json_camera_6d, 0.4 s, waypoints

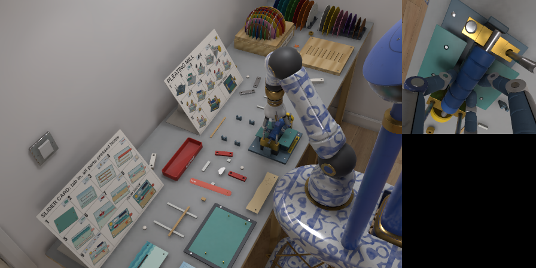R 310 -22 1633, 14 69 71, -84 -29 45, 31, tips 0 -29 147, 16 14 144, -16 14 144. Base. Camera 1290, -9 -67 -73
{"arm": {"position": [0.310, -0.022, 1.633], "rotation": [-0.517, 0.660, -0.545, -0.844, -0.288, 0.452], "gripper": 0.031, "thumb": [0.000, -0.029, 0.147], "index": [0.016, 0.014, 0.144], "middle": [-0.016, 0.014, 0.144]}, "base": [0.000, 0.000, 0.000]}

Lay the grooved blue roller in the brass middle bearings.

{"arm": {"position": [0.310, -0.022, 1.633], "rotation": [-0.516, 0.661, -0.545, -0.844, -0.288, 0.452], "gripper": 0.050, "thumb": [0.000, -0.033, 0.147], "index": [0.029, 0.017, 0.146], "middle": [-0.029, 0.017, 0.147]}, "base": [0.000, 0.000, 0.000]}
